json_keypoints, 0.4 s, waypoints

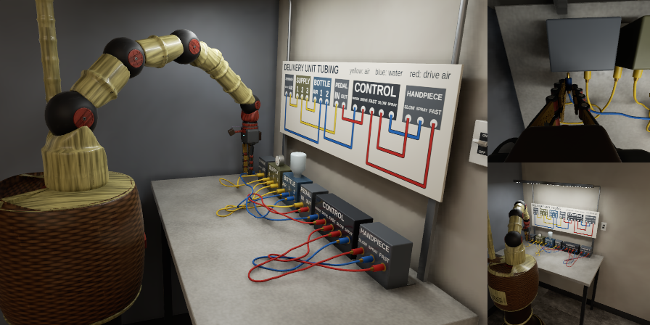R 676 399 66, 1 0 -100, 0 -100 0, 13. Base. Camera 128 -1084 516, 32 91 -26, 94 -33 2
{"arm": {"points": [675.4, 398.2, 186.1, 676.1, 415.1, 66.1, 676.0, 381.9, 66.0]}, "base": [0.0, 0.0, 0.000]}

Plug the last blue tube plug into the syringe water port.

{"arm": {"points": [680.1, 399.1, 185.5, 680.7, 409.5, 65.6, 680.7, 389.4, 65.5]}}
